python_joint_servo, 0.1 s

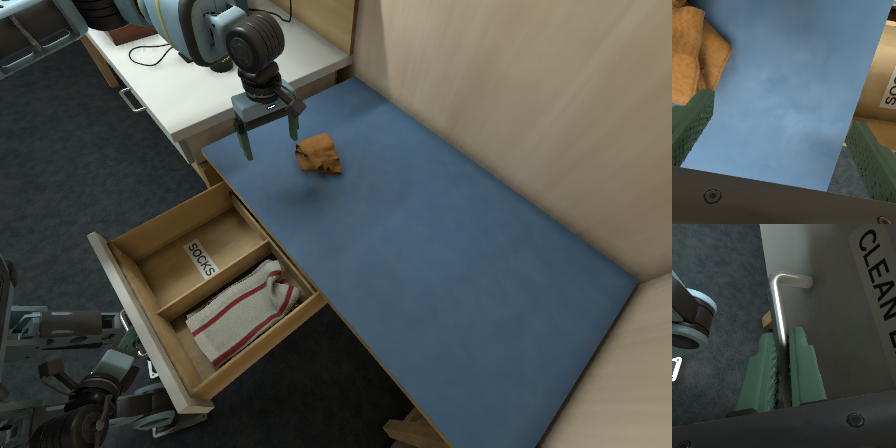R joints 32 48 -83 131 -1 -28 -34, 165 -11 720, 18 81 -55, 74 26 62, 10. L joints 124 37 -98 87 98 -86 -26, 566 209 953, -1 -2 -100, -97 -26 2, 101. Torso joints 408. Base. Camera 487 -290 1426, 24 47 -85, 93 -37 6
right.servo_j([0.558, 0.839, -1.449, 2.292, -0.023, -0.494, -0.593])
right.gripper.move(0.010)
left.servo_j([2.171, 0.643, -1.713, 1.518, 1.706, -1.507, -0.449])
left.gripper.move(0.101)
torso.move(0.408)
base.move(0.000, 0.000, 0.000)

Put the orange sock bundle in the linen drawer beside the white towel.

right.servo_j([0.545, 0.842, -1.449, 2.291, -0.026, -0.483, -0.586])
right.gripper.move(0.000)
left.servo_j([2.143, 0.588, -1.693, 1.272, 1.702, -1.515, -0.687])
left.gripper.move(0.110)
